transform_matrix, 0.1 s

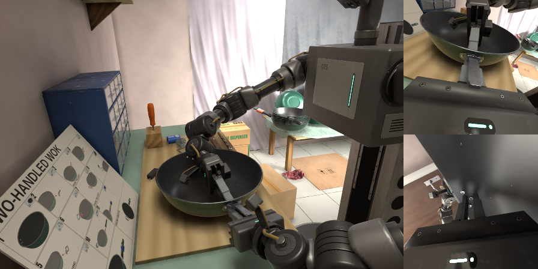R 553 214 76, -19 93 -32, -11 -34 -93, 13. L 546 248 66, 19 -95 -24, -98 -20 0, 7. Base. Camera 695 733 475, -14 -92 -36, -98 17 -5
right matrix: 0.976 -0.105 -0.192 0.553 0.146 -0.341 0.929 0.214 -0.163 -0.934 -0.318 0.076; gripper: 0.013
left matrix: 0.049 -0.980 0.192 0.546 -0.238 -0.198 -0.951 0.248 0.970 0.001 -0.243 0.066; gripper: 0.007
base: 0.000 0.000 0.000

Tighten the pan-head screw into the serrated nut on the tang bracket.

right matrix: 0.969 0.158 -0.191 0.555 0.230 -0.287 0.930 0.212 0.093 -0.945 -0.314 0.077
left matrix: 0.049 -0.980 0.192 0.546 -0.239 -0.198 -0.951 0.248 0.970 0.001 -0.244 0.066; gripper: 0.000
